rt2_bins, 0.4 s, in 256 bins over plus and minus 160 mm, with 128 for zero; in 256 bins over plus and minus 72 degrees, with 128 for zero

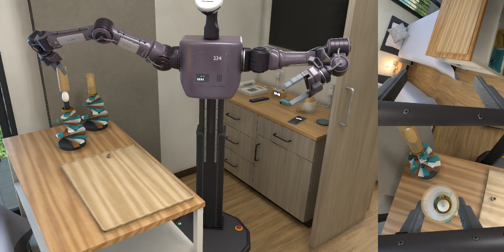R 22 -778 428, -43 25 -87, 51 86 0, 51. L 387 331 473, 20 -84 -50, -55 33 -77, 110. Base. Camera 1786 101 951, -91 -11 -41, -12 99 0

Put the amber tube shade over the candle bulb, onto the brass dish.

0 129 128 103 128 128 128 144 128 128 128 128 128 128 0 128 128 128
